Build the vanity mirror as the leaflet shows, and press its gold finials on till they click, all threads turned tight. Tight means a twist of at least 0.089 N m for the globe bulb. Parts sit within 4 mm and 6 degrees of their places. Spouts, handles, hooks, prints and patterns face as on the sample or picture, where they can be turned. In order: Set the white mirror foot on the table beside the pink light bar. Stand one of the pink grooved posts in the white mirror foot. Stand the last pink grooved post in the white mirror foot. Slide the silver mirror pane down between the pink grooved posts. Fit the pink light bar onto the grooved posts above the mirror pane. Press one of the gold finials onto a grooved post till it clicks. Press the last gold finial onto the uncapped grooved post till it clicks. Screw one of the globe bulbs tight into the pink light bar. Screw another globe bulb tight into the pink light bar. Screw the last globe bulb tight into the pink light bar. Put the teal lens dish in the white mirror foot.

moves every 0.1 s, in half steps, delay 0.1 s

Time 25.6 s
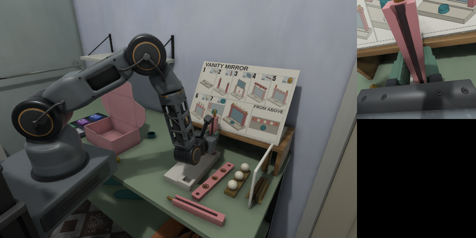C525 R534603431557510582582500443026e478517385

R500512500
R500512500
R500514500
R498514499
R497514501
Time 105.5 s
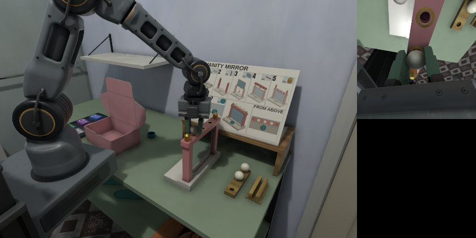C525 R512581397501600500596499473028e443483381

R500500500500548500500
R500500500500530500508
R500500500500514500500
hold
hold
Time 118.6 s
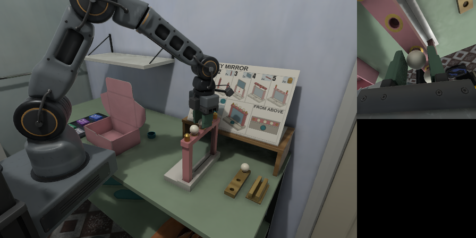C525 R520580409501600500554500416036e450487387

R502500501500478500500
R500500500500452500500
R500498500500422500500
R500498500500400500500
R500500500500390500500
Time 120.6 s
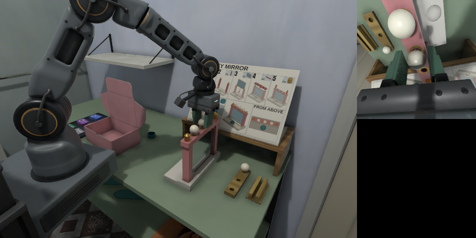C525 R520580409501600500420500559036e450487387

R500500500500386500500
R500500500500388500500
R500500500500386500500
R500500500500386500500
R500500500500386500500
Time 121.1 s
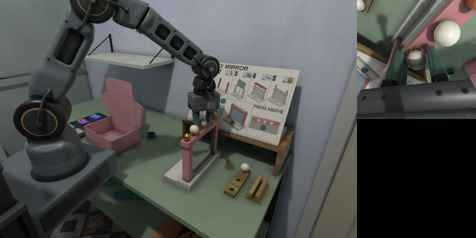C525 R520580409500600500412500453036e450487387

R500500500500386500500
R500500500500388500500
R500500500500390500500
R500500500500410500500
R499500502500434500497
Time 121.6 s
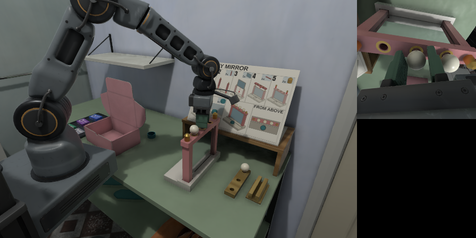C525 R520580409500600500483500402036e450487387

R499500502500464500500
hold
R501500498500500500497
hold
R500500500500500500497
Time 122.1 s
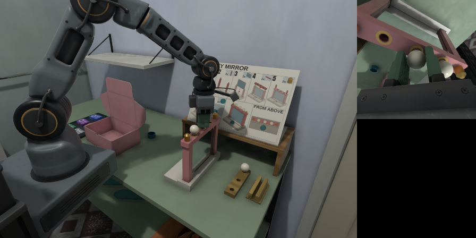C525 R520580409500600500505500400030e450487387

hold
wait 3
R500500500500524500500
R500500500500550500500
R500500500500580500500
R500500500500600500500
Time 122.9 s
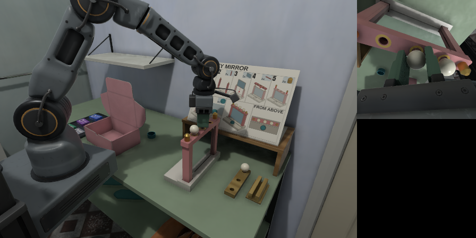C525 R520580409500600500481500402029e450487387

R500500500500610500500
R500500500500616500500
R500500500500616500500
R500500500500614500500
R500500500500614500500
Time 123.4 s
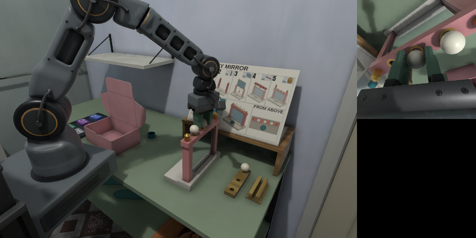C525 R520580409500600500407500464029e450487387

R500500500500616500500
R500500500500616500500
R500500500500614500500
R500500500500612500500
R500500500500614500500
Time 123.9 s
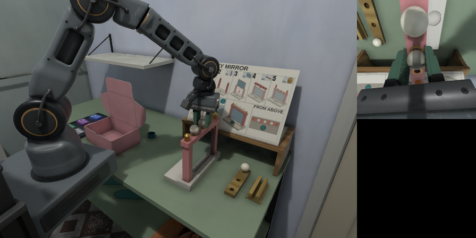C525 R520581409501600501422500563029e450487387

R500500500500614500500
R500500500500614500500
R500500500500612500500
R500500500500614500500
R500500500500614500500
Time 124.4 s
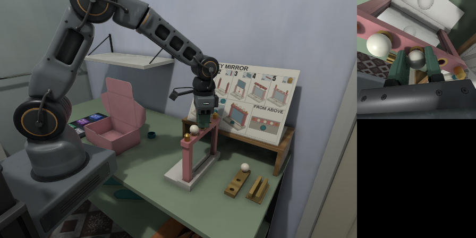C525 R520581409501600500513500599029e450487387

R500500500500616500500
R500500500500614500500
R500500500500614500500
R500500500500614500500
R500500500500614500500
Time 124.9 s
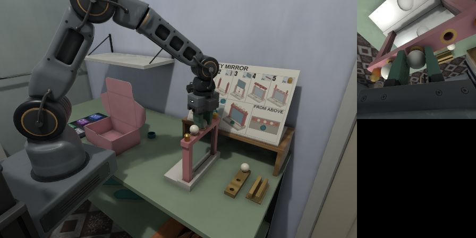C525 R520581409501600500588499547029e450487387

R500500500500614500500
R500500500500614500500
R500500500500602500500
R500500500500588500500
R500500500500568500500
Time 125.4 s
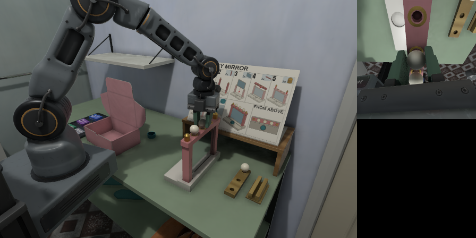C525 R520581409501600500583499445029e450487387

R500500500500550500500
R500500500500528500500
hold
hold
R500500500500500500508
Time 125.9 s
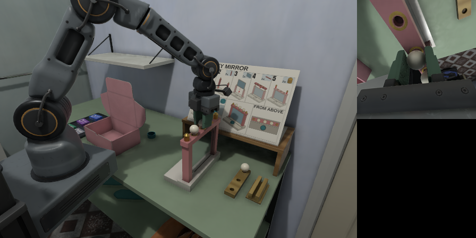C525 R520581409501600500564499423029e450487387

hold
hold
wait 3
R500498500
R500484500
R500468500500500500508
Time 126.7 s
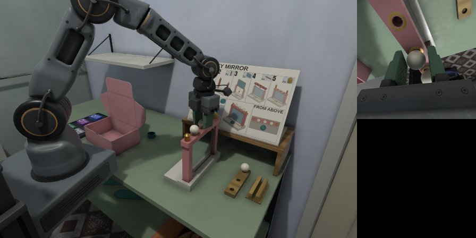C525 R520581409501600500563499423037e450487387

R506456499500492500500
R514452497501480498500
R524464497501464498500
R534480496501450498500
R545498494503434499500
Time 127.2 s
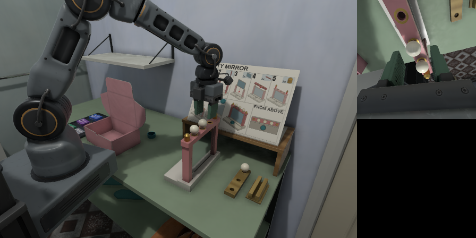C525 R524570408502600500577499436045e449487386

R551508493504422498500
R552518491504416498500
R549524492503414499500
R543530493504412501500
R539536493504412501500
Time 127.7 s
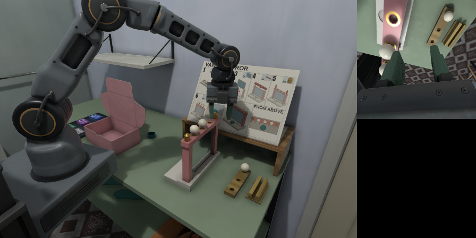C525 R537574407501600504600499503045e460495386

R534538489503412499500
R531540490502414501500
R530542491502412501500
R530542491502412501500
R528544490502412501500
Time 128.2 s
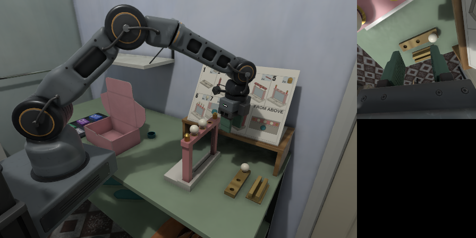C525 R544583404496600504573500568045e469503386

R528544490502414501500
R527544492500412500500
R526546491499410497500
R524550492501412496500
R523552494501414496500
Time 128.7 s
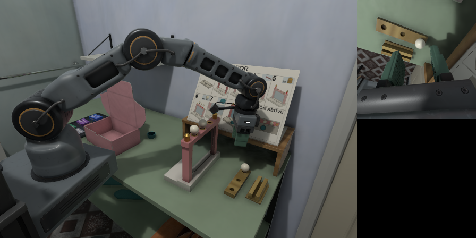C525 R552597401494600500493500600045e478517387

R522552496502414494500
R521552495504414493500
R518546495503424495500
R515536496503438495500
R511526498502456497500
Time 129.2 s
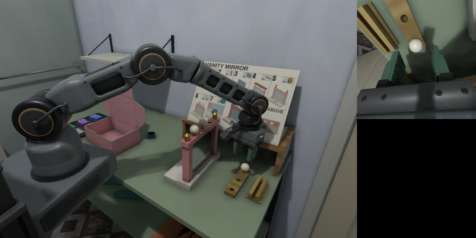C525 R557609400499600499432500574045e481525387

R506516499501472498500
R504508501501486498500
hold
hold
hold
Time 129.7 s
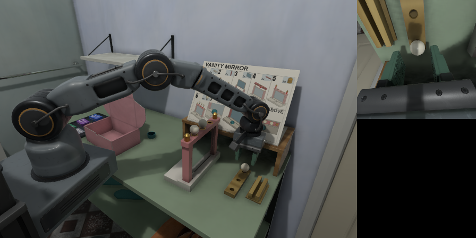C525 R559613400501600500417501555045e483528387

R502514504
R504528508
R506538509
R504536508
R501534503
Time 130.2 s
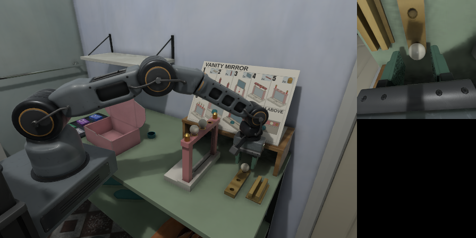C525 R560620401501600500417501556045e484533388

R499528502
R500516500
hold
hold
R500500500
R500500500500500500497
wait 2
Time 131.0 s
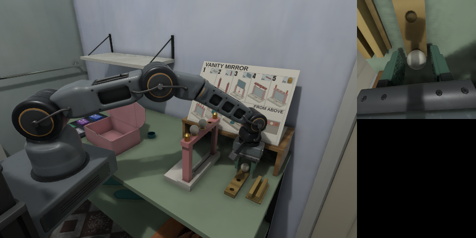C525 R560623402501600500417501556045e485536388

hold
R500500500500500500497
hold
R500500500500500500497
hold
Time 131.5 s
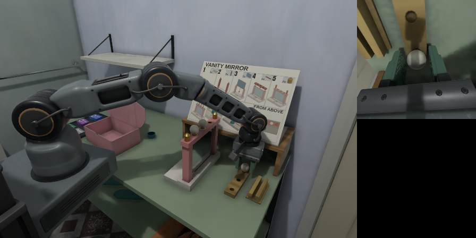C525 R560623402501600500417501556037e485536388

R500500500500500500497
hold
R500500500500500500497
hold
R500500500500500500497
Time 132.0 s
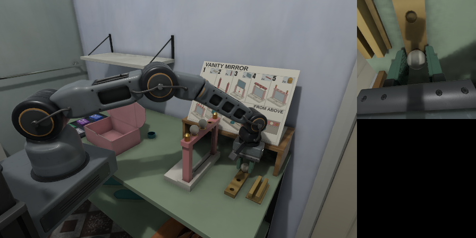C525 R560624402501600500417501556031e485536388

hold
R500500500500500500497
hold
R500498500
R500486500
R499470502500498500500
R495446504500494500500
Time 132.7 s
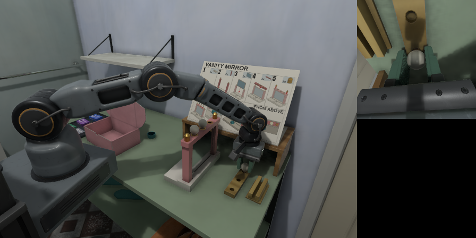C525 R560622402501600500417501555029e484534388

R488426507500486500500
R474408514500466500500
R458398522499444502500
R445396531499430502500
R442396533499422502500
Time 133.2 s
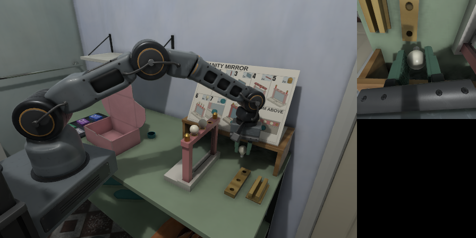C525 R555603404501600500406501534029e478519389

R440400535499420502500
R437402537500418500500
R435414538500422500500
R437426537499426502500
R446450533501438503500
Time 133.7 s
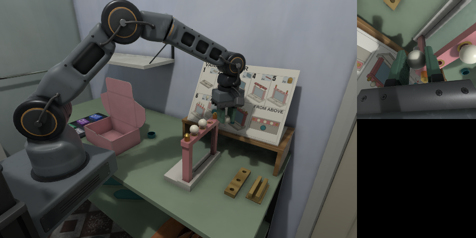C525 R539577414502600499407501465029e462498390

R458474527502454501500
R469500518502468501500
R477518513499478502500
R488530507499490502500
R498528503
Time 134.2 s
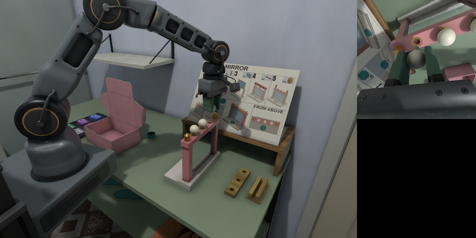C525 R528572420501600500428500431029e454491391

R500518500
hold
hold
hold
R500502500
R500506500
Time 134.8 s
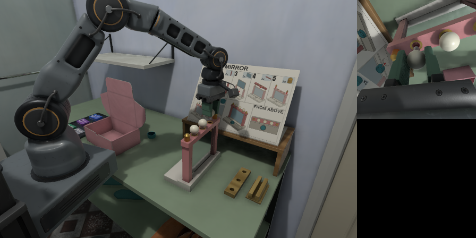C525 R528576421501600500429500430029e455492392

R500510500500498500500
R500512500
R500512500
R500512500
R500512500
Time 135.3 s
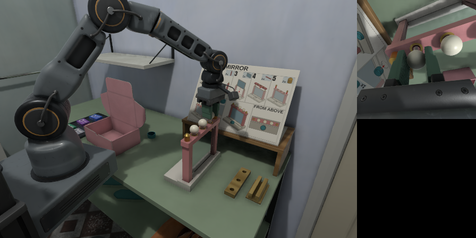C525 R528578421501600500429500429029e456493392

R500512500
R500510500
R500500500
hold
hold
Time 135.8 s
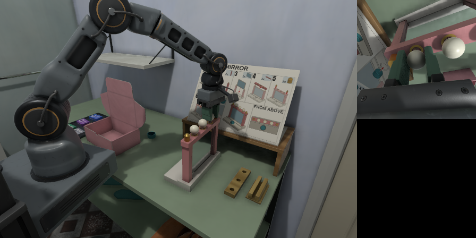C525 R528580421501600500429500429029e456493392

hold
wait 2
R500500500500522500500
R500500500500550500500
R500502500501578498500
R500502500501598498500
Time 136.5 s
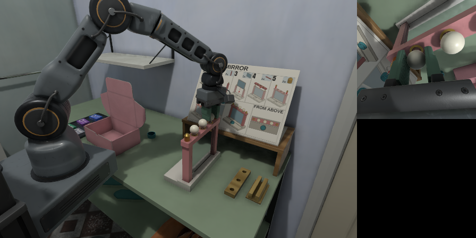C525 R528580421501600500411501455029e456493392

R500502500500610500500
R501502498500610500500
R501502498500612500500
R500502500498612499500
R500502500498612499500
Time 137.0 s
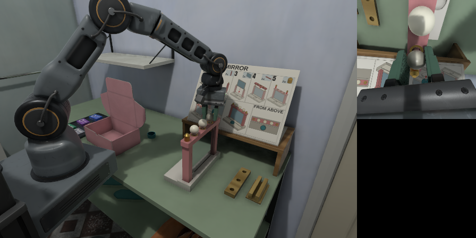C525 R528580420501600500409501542029e456493392

R500502500500612500500
R500502500500612500500
R500502500498612499500
R500502500498612499500
R500502500498612499500
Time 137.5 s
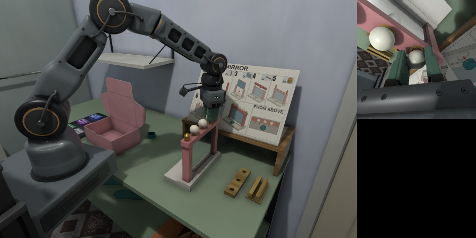C525 R528580421501600499487501599029e456493393

R501502498500612500500
R500502500500610500500
R500502500498610499500
R500502500498610499500
R500502500500612500500
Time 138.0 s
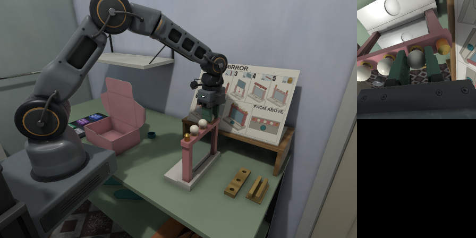C525 R528580420501600499578500563029e457493392

R500502500500610500500
R500502500500612500500
R500502500498612499500
R500502500500612500500
R500502500500608500500
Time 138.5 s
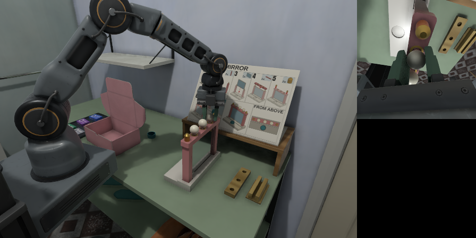C525 R528580420500600500591500458029e457493392

R500502500500588500500
R500502500500564500507
R500502500500536500500
hold
hold
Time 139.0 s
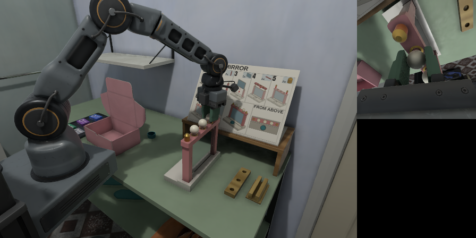C525 R528580420500600500560500420029e457493392

hold
hold
R500498500500496500500
R500494500500478500500
R500490500500452500500
R500492500500422500500
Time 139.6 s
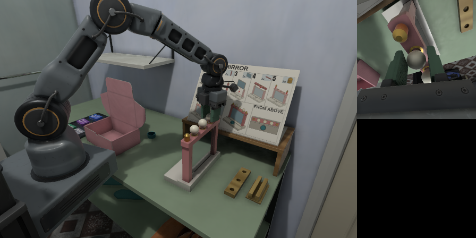C525 R528580420500600500568500427036e456493392

R500498500500398500500
R500500500500386500500
R500500500500386500500
R500500500500386500500
R500500500500386500500
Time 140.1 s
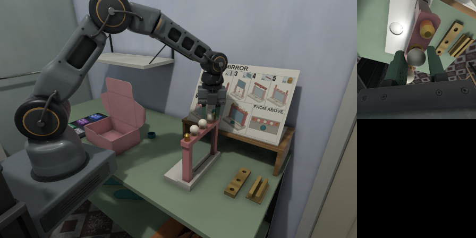C525 R528579420500600499599500512036e456493392

R500500500499384502500
R500500500499384502500
R500500500502384501500
R500500500502386501500
R500500500500386500500
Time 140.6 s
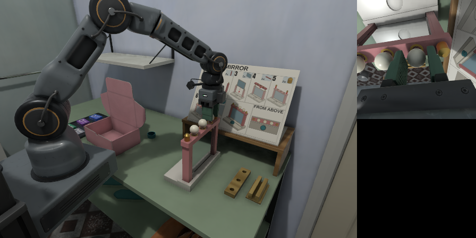C525 R528579420501600499548500588036e456493392

R500500500500384500500
R500500500500384500500
R500500500500386500500
R500500500500386500500
R500500500499386502500
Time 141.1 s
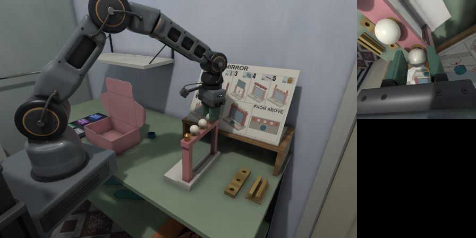C525 R528579420501600500440501580036e456493392

R500500500499386502500
R500500500500386500500
R500500500502386501500
R500500500502386501500
R500500500500384500500
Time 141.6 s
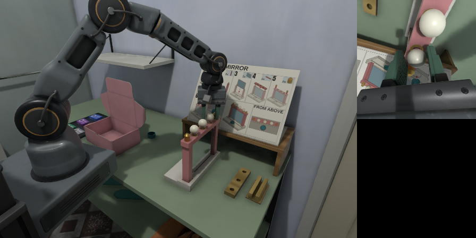C525 R528579420501600500400501499036e456493392

R500500500500386500500
R500500500500384500500
R500502500500390500500
R500504500500408500500
R500508500500434500497
